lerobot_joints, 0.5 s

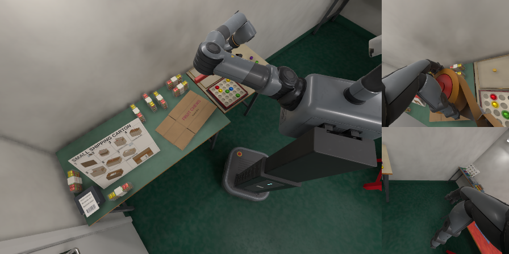R joints -23 57 50 135 74 -91 13, 385 -468 1275, 0 0 -100, 100 0 0, 96, tips 17 -13 122, 29 106 123, 6 107 125, -18 107 121. L joints 86 119 -96 122 -112 90 -74, 369 485 1184, -8 0 -100, -5 -100 1, 96, tips 17 10 122, 29 -108 122, 6 -109 124, -18 -105 121. Torso joints 844. Base. Camera -405 410 1968, 37 13 -92, 28 -96 -2
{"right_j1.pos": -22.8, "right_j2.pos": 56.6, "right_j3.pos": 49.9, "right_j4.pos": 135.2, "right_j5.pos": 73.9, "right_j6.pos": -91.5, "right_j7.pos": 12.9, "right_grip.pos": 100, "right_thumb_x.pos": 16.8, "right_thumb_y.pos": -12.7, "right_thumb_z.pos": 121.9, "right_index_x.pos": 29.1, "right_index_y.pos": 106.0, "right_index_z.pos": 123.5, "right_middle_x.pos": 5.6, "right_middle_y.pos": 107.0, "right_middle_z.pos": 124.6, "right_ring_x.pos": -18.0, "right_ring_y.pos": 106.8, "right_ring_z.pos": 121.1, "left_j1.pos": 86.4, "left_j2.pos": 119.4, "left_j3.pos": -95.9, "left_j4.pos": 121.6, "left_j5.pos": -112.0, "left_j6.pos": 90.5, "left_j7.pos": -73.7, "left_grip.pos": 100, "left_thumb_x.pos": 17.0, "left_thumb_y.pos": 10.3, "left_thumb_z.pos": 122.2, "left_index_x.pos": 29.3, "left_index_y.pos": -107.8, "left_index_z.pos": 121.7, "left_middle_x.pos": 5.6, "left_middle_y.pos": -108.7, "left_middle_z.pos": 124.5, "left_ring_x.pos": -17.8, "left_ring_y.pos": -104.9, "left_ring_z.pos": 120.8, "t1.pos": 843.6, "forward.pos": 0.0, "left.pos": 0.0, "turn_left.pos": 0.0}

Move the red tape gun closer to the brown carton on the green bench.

{"right_j1.pos": -22.9, "right_j2.pos": 56.3, "right_j3.pos": 50.1, "right_j4.pos": 135.3, "right_j5.pos": 73.9, "right_j6.pos": -91.5, "right_j7.pos": 12.7, "right_grip.pos": 100, "right_thumb_x.pos": 16.8, "right_thumb_y.pos": -12.7, "right_thumb_z.pos": 121.9, "right_index_x.pos": 29.1, "right_index_y.pos": 105.9, "right_index_z.pos": 123.5, "right_middle_x.pos": 5.6, "right_middle_y.pos": 107.0, "right_middle_z.pos": 124.6, "right_ring_x.pos": -18.0, "right_ring_y.pos": 106.8, "right_ring_z.pos": 121.1, "left_j1.pos": 86.5, "left_j2.pos": 119.7, "left_j3.pos": -95.7, "left_j4.pos": 121.9, "left_j5.pos": -111.9, "left_j6.pos": 90.8, "left_j7.pos": -73.8, "left_grip.pos": 91, "left_thumb_x.pos": 17.9, "left_thumb_y.pos": -18.7, "left_thumb_z.pos": 125.2, "left_index_x.pos": 29.3, "left_index_y.pos": -85.9, "left_index_z.pos": 126.6, "left_middle_x.pos": 3.6, "left_middle_y.pos": -89.7, "left_middle_z.pos": 125.6, "left_ring_x.pos": -18.1, "left_ring_y.pos": -105.1, "left_ring_z.pos": 121.0, "t1.pos": 843.7, "forward.pos": -0.4, "left.pos": -0.2, "turn_left.pos": 18.6}
